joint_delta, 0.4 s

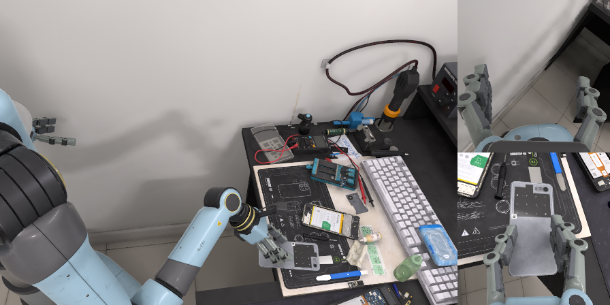R joints -4 24 107 -19 -84 -123, 407 -506 786, 29 -65 -70, -81 -55 18, 46. L joints -49 -11 142 24 -39 -23, 288 172 853, 82 -21 -54, -11 -97 21, 104. Torso joints 438. Camera -21 -603 1656, 53 35 -77, 60 -80 5

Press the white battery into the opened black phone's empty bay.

R576509465536446482495 L501500499499499501500
